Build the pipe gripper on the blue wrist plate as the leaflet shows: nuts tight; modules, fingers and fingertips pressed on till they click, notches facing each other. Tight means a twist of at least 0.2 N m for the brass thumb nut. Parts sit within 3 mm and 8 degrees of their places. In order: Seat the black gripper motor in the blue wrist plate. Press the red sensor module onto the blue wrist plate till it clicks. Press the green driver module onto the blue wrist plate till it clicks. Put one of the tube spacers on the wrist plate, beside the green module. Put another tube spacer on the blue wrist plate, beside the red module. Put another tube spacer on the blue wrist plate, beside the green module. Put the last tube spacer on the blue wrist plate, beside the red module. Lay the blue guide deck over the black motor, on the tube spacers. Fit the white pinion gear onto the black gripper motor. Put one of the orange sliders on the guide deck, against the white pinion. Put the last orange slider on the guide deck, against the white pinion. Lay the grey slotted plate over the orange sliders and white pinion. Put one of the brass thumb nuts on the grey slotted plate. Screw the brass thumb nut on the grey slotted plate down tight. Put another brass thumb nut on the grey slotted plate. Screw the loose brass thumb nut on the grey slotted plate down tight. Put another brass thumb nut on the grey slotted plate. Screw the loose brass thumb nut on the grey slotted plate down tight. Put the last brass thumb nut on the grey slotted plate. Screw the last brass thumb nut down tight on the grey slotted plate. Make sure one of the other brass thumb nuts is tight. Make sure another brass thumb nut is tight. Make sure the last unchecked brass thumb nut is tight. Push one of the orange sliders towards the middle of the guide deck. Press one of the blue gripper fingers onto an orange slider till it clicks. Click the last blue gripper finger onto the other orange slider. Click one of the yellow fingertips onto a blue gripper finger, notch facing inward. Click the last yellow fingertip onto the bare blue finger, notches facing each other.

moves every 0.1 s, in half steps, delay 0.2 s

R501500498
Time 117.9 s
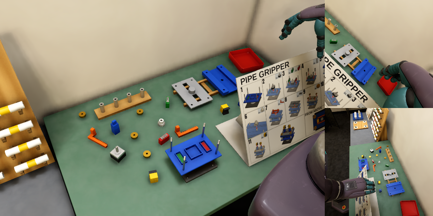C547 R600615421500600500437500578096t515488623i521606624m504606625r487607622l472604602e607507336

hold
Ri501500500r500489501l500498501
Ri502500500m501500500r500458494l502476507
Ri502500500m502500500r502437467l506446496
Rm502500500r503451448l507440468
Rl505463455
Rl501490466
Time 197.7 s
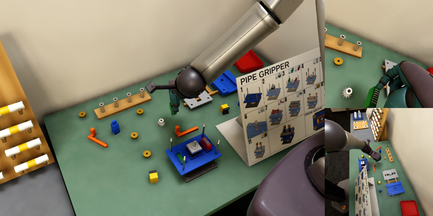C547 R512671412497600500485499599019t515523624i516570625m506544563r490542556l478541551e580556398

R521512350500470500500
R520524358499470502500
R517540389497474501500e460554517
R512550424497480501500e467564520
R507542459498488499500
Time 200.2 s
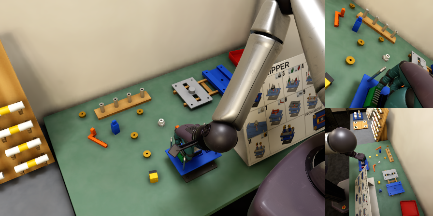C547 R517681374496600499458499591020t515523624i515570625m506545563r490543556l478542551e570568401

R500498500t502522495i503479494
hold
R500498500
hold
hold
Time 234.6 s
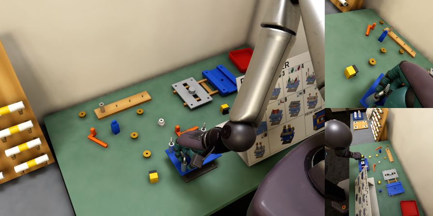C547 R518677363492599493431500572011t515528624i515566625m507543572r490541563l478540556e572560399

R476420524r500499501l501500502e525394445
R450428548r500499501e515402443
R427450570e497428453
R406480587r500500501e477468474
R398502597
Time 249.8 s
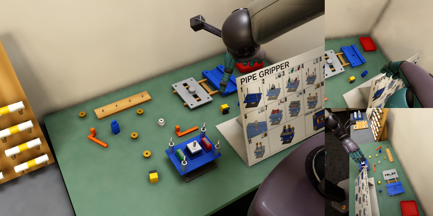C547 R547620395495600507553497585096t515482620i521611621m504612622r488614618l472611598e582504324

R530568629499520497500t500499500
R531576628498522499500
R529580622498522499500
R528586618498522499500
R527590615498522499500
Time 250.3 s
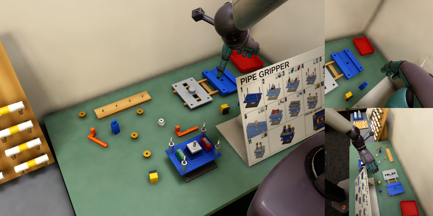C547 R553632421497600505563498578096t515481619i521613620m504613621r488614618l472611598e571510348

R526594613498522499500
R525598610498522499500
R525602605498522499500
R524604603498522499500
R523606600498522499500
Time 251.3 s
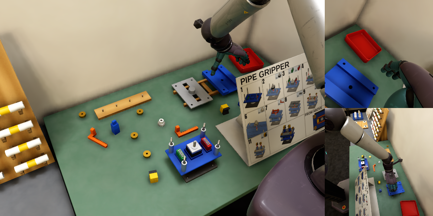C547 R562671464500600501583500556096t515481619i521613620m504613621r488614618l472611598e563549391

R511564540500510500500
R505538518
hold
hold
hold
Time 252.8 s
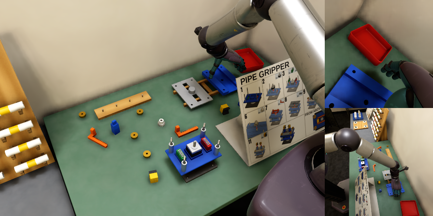C547 R564686475500600500588500548096t515481619i521613620m504613621r488614618l472611598e564571400

R501542498t500507502i500497501
R500530500t500514503i500494502m500497501
R501520498t500498499i500502499m500501500
Rt500501500i500501500m500500501r500499501l500498502e490510498
Rt500505501i500498501m500498500r500500499l500499500
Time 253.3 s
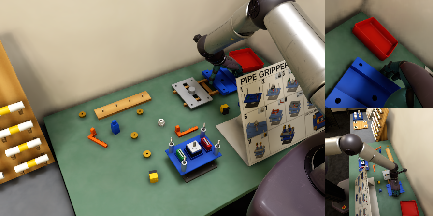C547 R564694475500600500588500548096t515492622i521608622m504610622r488612619l472609599e563578401

Rt501514503i500493502m500496500r500496502l500496502
Rt500495500i500499502m500496503r500495502l500494504
Rt500490497i500505498m500499502r500496502l500495503
R501498498t500491497i500504498m500498502r500496501l500496502
Ri500502498m500495501r500494501l500496502
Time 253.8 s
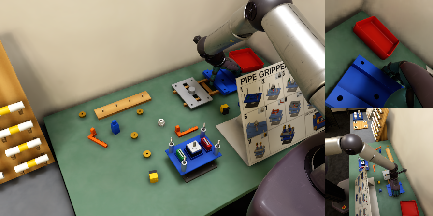C547 R564695475500600501588500548096t515490623i521610622m504608624r488607621l472602604e562579401

Rt500497499i500502498r500494500
Ri500503498m500494501r500495500
Rm500495500r500495500l500498501
Rm500496500r500495500l500498501
Rm500496500r500495500l500497501
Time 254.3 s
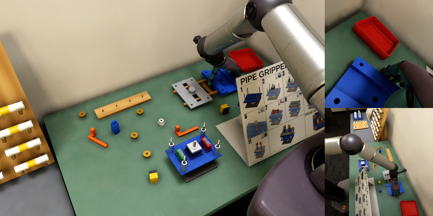C547 R564695475500600501588500548096t515482620i521609623m504601626r488600621l472597606e562579401

Rm500495500r500499500l500496502
Rr500501500
Rt500509503i500493503m500499500r500500501l500504499
Rt500526506i500484505m500495500r500498500
Rt500541505i500477505m500489500r500495501
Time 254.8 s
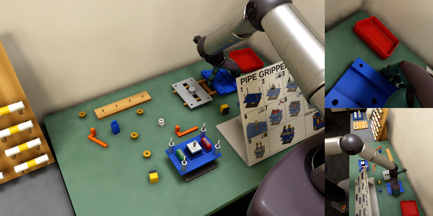C547 R564695475500600500588500548096t515481620i521609623m504597625r488597621l472593608e562579401

Rt500542503i500479504m500485500r500493501
Rm500484499r500492501
Rm500483499
hold
Rt499539502
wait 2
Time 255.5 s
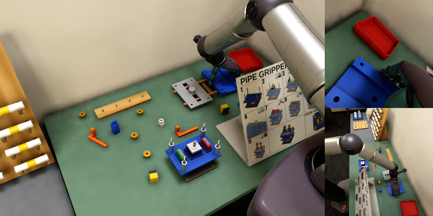C547 R564694475499600500588500548096t516487622i521603625m504599626r487598622l472596607e562578401

R497484492501498498500
R488468484501492498500
R464452458501478498500
R440444434500464500500t497538502r501491501
R420444409500454500500
R413446402500448500500
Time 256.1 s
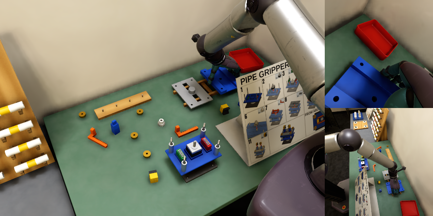C547 R561690471500600501584500554096t517487623i521603625m503599625r487598622l472596607e562574400

R409448396500446500500e441408436
R411448395498446499500e441414430
R416448390498446499500t496538502m501482500
R422446386498448499500
R430446381500448500500
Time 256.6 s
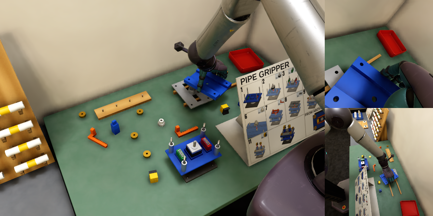C547 R544680452500600501560500580096t516487623i521603625m504599626r487598622l472596607e551554389

R438446378500446500500
R449446374500446500500t496537502
R458448369498446499500
R470448366498446499500
R480448364497446501500
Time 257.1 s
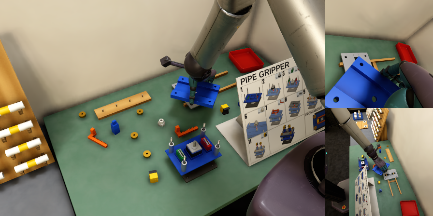C547 R530669429500600501528499596096t515487623i521603625m504599626r488599622l472596607e543538372

R489448364497446501500
R494448361497446501500
R499450361500446500500
R501458365500446500500
R503488370500446500500t496536502m501481499
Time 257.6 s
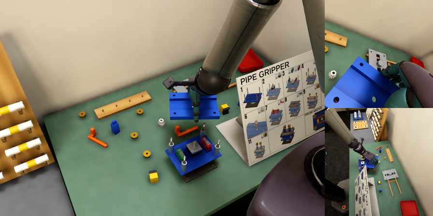C547 R526659402500600500491500600096t515487623i521603625m504599626r488599622l472596607e548524359

R502520383498448499500
R503548416497456501500
R501558450497466501500
R501546478499480502500
R501526492499490502500
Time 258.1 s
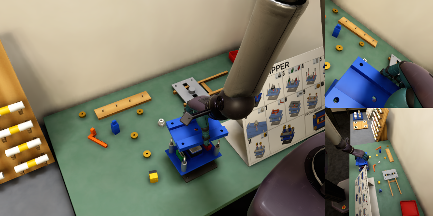C547 R526660380501600501458500591096t515487622i521603625m504600626r488599622l472596607e552520357

R502510496t497535502i499480504
hold
hold
hold
hold
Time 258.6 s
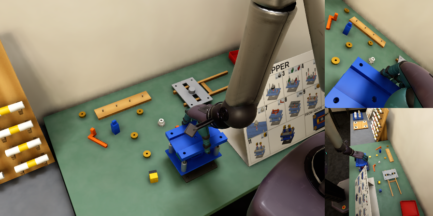C547 R526665378500600500452500588096t515487622i521603625m504599626r488599622l472596607e550526364

hold
R504498500
Rt498534502i499479504
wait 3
R501500503499498502500
R502504505497494503500
R502508510495492502500
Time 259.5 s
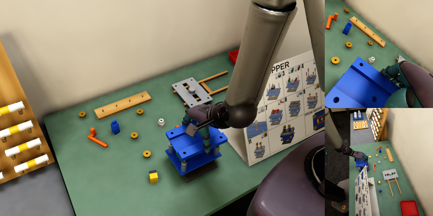C547 R526665378500600500452500588096t515487622i521603625m504599626r488599622l472596607e550527364

R503510508497492503500
R503512503t498533502r500490501
R502512501
R501514498
R500514500500500500500
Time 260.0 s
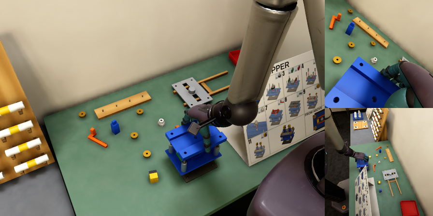C547 R526667379499600498448501586096t515487622i520603625m504599626r487599622l472596607e552528368

R503514499
R503514499
R503514499
R503514499
R503514499e496518518
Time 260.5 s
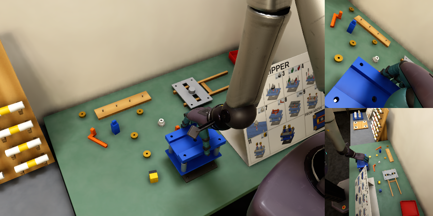C547 R526670379499600498448501586096t515487622i520603625m504599626r487599622l472596607e550531371

R503514499
R503514499
R503514499
R502512501m501480500r501489502
R502508501
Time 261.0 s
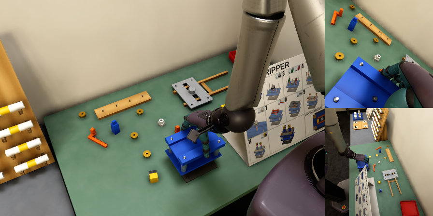C547 R526673379499600498448501586096t515487622i520603625m504599626r487599622l472596607e549535374

R503508499
Rr501491501
R501504498
hold
hold
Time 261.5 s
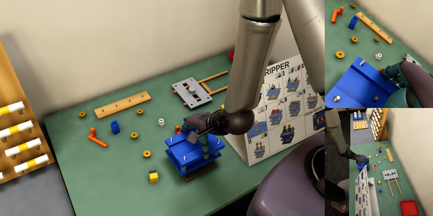C547 R526675379499600498448501586096t516487623i521603625m504599626r488599622l472596607e548538376

Rt497532503i500481504m500482500
Rt498515503i500491502m500491500r500496501l500501500
Rt500499500i500499500m500501500r500501500
R503502499t500498500i500501500m500503500r500503500l500502499
Rt501498500i500505498m500505500r500504500l500503498
Rt501496498i500511494m500510497r500511497l500512493
Rt500497498i500512493
